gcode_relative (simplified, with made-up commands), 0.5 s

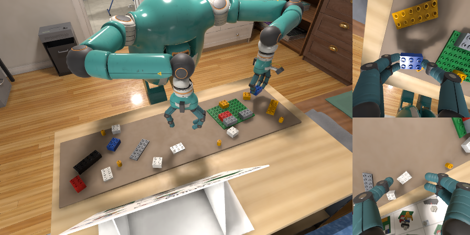R 526 -160 884, 1 2 -100, 55 84 2, 64, tips 0 -47 145, 12 34 135, -12 34 135. L 435 239 846, 1 0 -100, 31 -95 0, 41, tips 0 29 145, 12 -29 146, -12 -29 147. Base. Camera 1004 -380 1436, -67 26 -70, 41 91 -5

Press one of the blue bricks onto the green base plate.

T1 G91 G1 X3.8 Y-118.2 Z0.2 A-0.2 B0.3 C-21.4 S38.4
T1 M100 (thumb) 0.0 15.6 -6.3
T1 M100 (index) 0.0 -4.2 -1.1
T1 M100 (middle) 0.0 -7.3 -1.5
T2 G91 G1 X37.9 Y-100.9 Z-4.1 A0.6 B-0.4 C-12.7 S26.9
